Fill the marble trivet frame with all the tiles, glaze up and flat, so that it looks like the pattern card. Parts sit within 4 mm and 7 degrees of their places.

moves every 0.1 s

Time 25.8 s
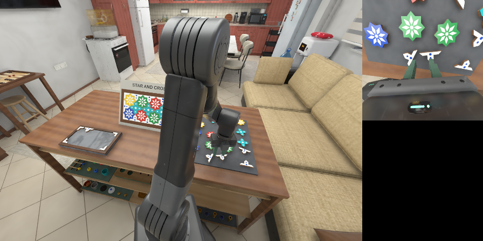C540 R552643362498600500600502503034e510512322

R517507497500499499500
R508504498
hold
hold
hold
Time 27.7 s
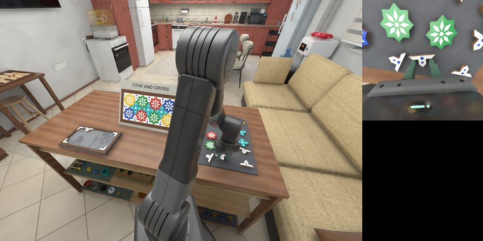C540 R557651361500600500600500505034e516516329

hold
R499499500500500500475
hold
hold
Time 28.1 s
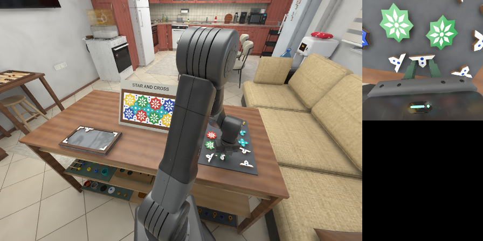C540 R557651362500600500600500505023e516516329

hold
hold
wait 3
R500490499
R498481499
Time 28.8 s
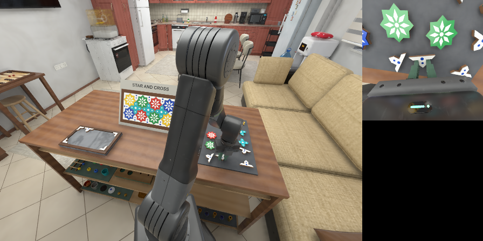C540 R557650361500600500600500505018e515515328

R490475501
R481472504500501500500
R471477507
R462485509500502500500
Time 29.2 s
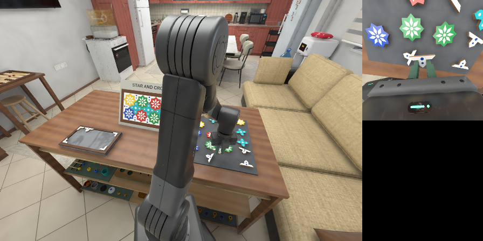C540 R549639363500600500600500504018e507510320

R455492511500502500500
R450497512500502500500
R448500512500502501500
R447500512500502501500
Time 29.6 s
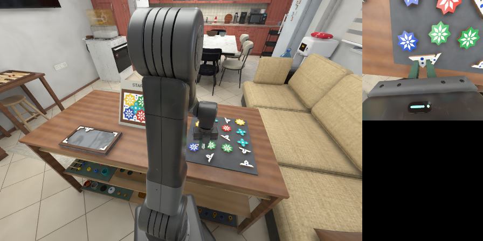C540 R528637369501600500600499500018e497508316

R448500513500502501500
R448500513500502501500
R447500513500502501500
R447500513501502501500
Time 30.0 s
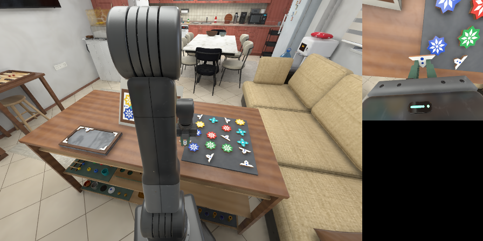C540 R505637374501600499600499497018e490508316

R448500513501502501500
R448500513500502501500
R448500513500502501500
R448500513500502501500
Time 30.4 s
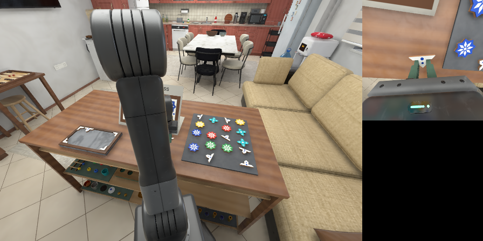C540 R482637380501600500600499494018e483509318

R447500513500502501500
R447500514500502501500
R448500513500502501500
R448500513500502501500
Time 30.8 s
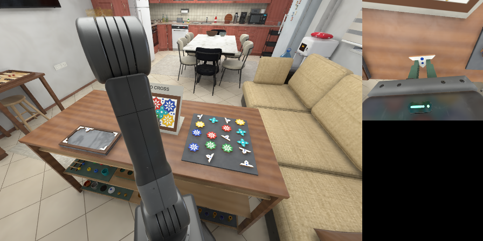C540 R459637386501600500600499491018e473512323

R448500513500502501500
R448500514500502501500
R448500514500502501500
R448500513500502501500
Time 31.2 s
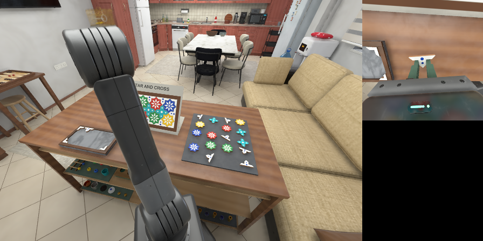C540 R436637392501600499599499488018e462516329

R449500512500502500500
R449500513501502500500
R449500513501502501500
R449500512500502501500
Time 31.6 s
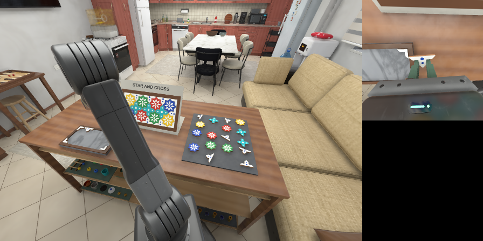C540 R413637398501600500599499485018e450523334

R449501512500502501500
R449504513500502501500
R449507513500502501500
R450509512
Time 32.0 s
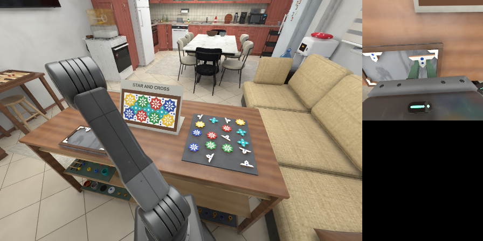C540 R390639404501600499598499482018e437534339

R457510510501502500500
R465510508
R475509506500502501500
R484507504
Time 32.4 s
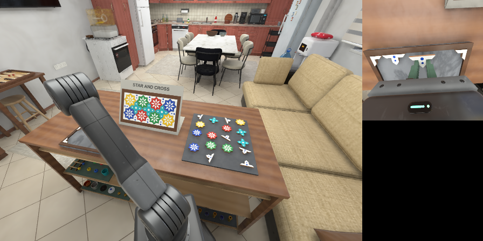C540 R374644407501600499598499479018e427545343

R493503502
hold
hold
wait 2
R502499499
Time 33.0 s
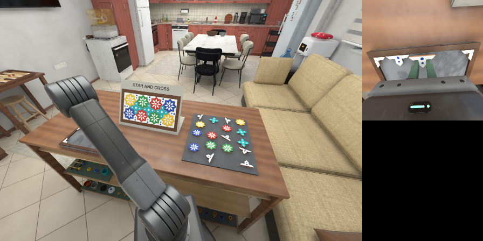C540 R372645408500600499598500479018e425547344

R503499499
hold
hold
hold
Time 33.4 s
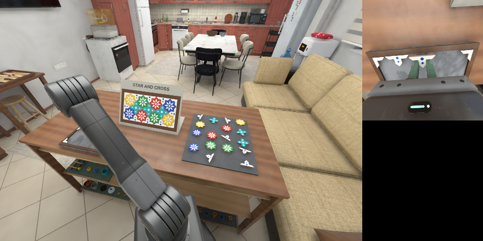C540 R372645408500600499598500479018e426546344

R500502499501500501500
R500505500
R500506500
R501506500
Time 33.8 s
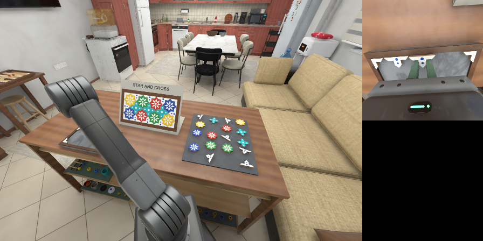C540 R372648408500600500598500479018e425547344

R501505499
R501503499
hold
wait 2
R501499499500501500510
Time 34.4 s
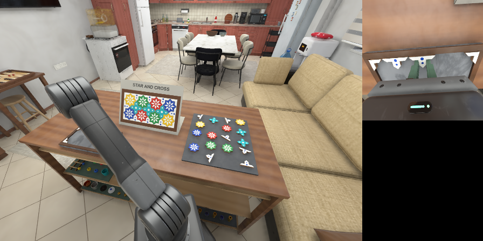C540 R372649408500600500598500479018e425548344

R501499499500501500508
hold
hold
hold
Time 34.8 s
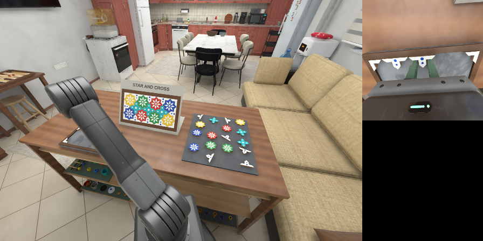C540 R372649408500600500597500478026e425548344

hold
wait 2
R501490500
R502481499500500500508
R509476497
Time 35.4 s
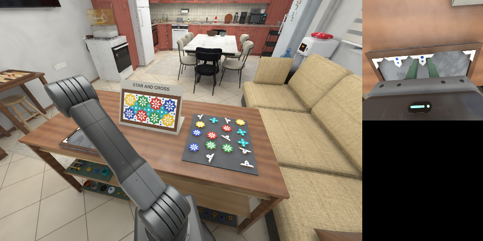C540 R372645408500600500597500478026e426546343

R518477495
R529481493
R537487491
R544493489
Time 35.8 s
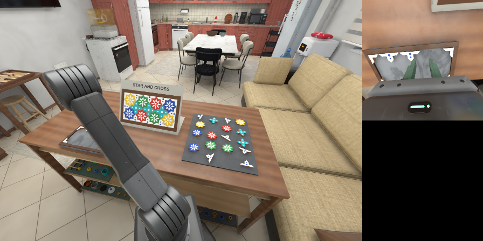C540 R384637405499600500597501478034e434536340

R550498488
R552499487
R551499487
R551499487
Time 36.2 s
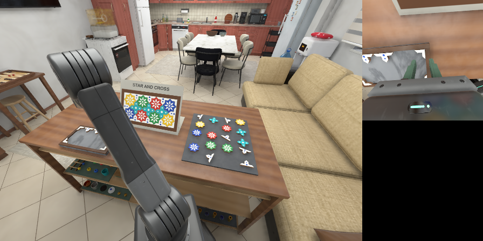C540 R405637400499600500598501478034e447526335

R551499487
R551499487
R551499487500501500500
R552499487
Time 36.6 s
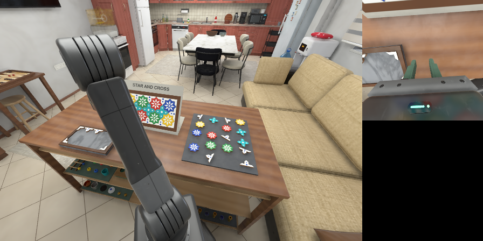C540 R428637395499600500597501477034e459518331

R552499487
R551499487
R550499487
R551499487
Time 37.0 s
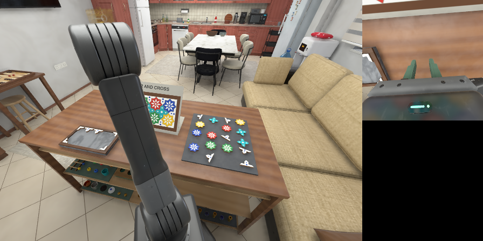C540 R450637389499600500597501477034e470513326

R551499487
R551499487
R550500488500501499500
R551500488
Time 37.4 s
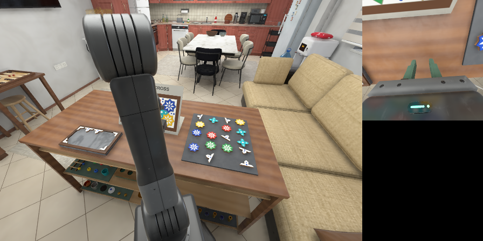C540 R473637384499600500597501476034e479510321

R551499487
R551499487
R550500488
R550500488
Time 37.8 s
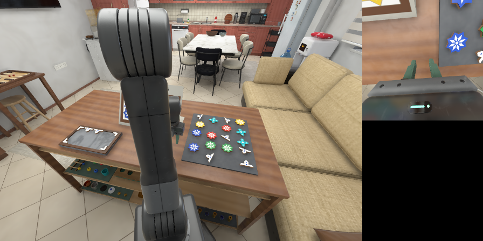C540 R495637378499600500597501476034e487509318

R551499488
R551499488
R551500488500501499500
R551500488
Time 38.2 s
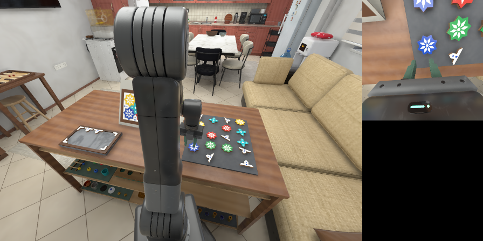C540 R517637372499600500597501476034e494508316

R551499488
R551499488
R551500488
R551500488
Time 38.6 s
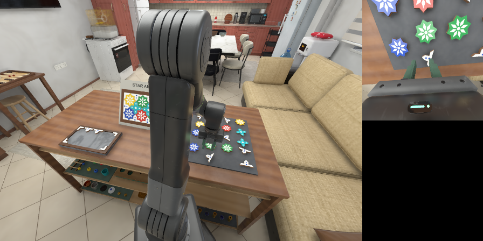C540 R540637367499600500597501475034e502509318

R551500488
R551502489
R551504489
R551507488500501499500
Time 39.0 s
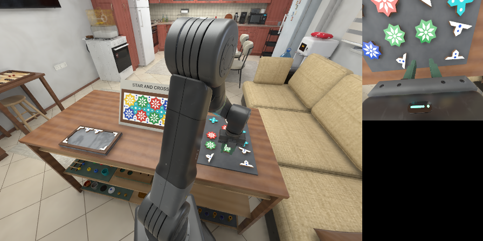C540 R562638361499600500597501475034e513512321

R550510488
R544511490
R536511492
R526510495
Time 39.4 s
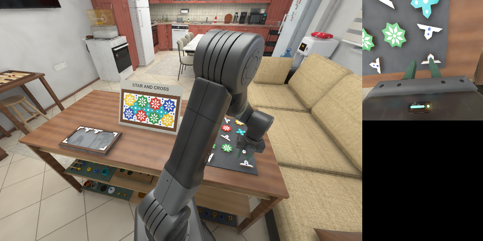C540 R581643357499600501597501475034e526517325

R517508497
R508504498
R502500499
hold
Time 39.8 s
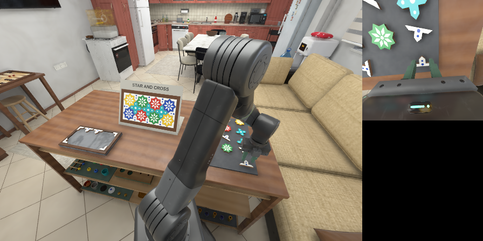C540 R586645356499600500597501475034e530519326

hold
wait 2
R498500500
R497500500
hold
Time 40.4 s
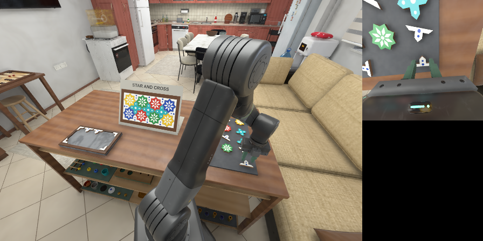C540 R586645356500600500597501475034e529519326

hold
hold
R500505500
R500510499499501500500
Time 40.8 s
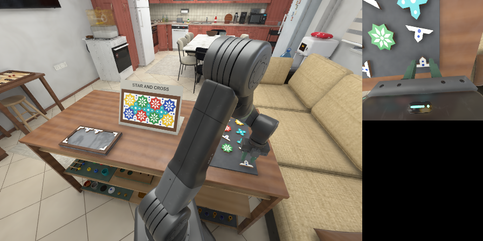C540 R586647356499600500597501474034e530519326

R499511499
R499510500
R499507500
R499505499
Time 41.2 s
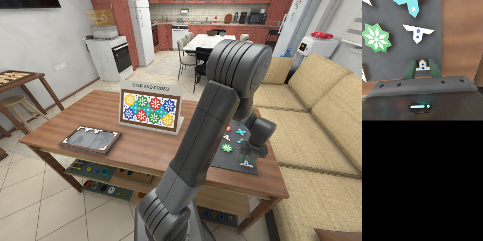C540 R585651356499600499596500474034e532521329

hold
hold
R500499500500500499475
hold
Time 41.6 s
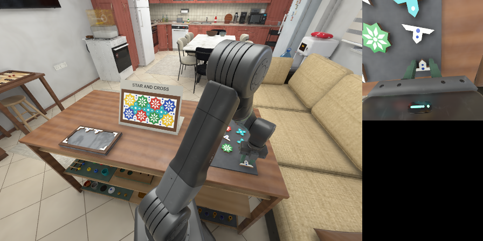C540 R586651356500600499596500474034e532521329

hold
hold
hold
hold
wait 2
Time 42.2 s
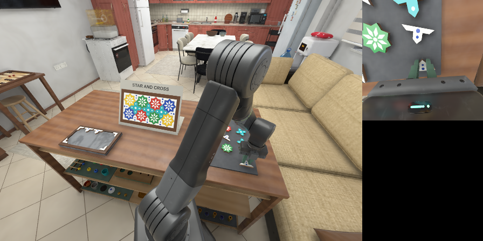C540 R586651356500600499596500474018e532521329

R499491500
R497481500
R490474501
R481472502
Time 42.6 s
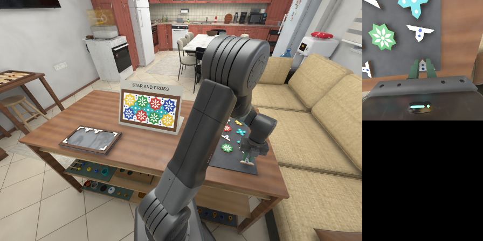C540 R584644356500600500596500474018e528518326

R470477503
R461485504
R454492505500499501500
R449497506
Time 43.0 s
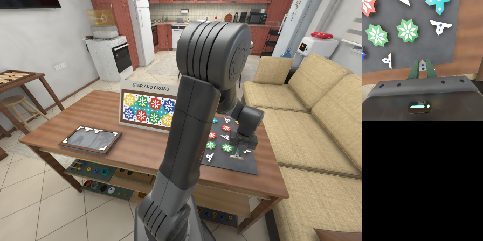C540 R568637358500600499597500474018e515512320

R446499507
R445500507
R446500506
R446500507
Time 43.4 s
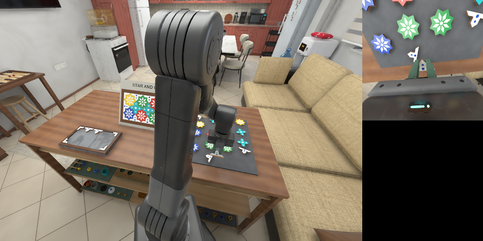C540 R544637361500600499597499474018e503509316

R446499507501499501500
R446499507
R446500507
R446500507
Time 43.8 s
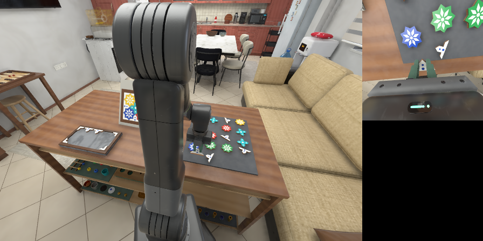C540 R521637364500600500597499475018e494507311

R446500507
R445500506
R445500507500499501500
R446500507
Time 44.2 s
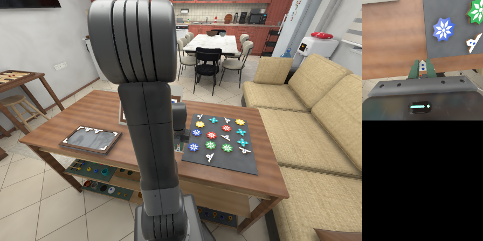C540 R497637367501600500597499476018e488507309

R446500507
R446499507
R446499508
R446500508
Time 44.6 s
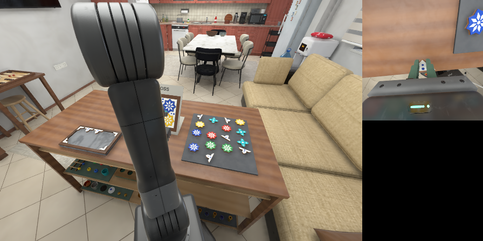C540 R473637370501600500597499476018e481507311

R445500508500499501500
R445500507
R446500507
R446500507
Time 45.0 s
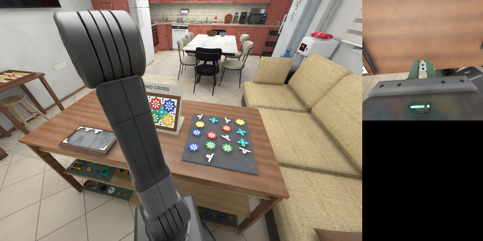C540 R450637373501600500597499477018e472510315

R446500508
R446500508
R446500507
R446500507500499501500
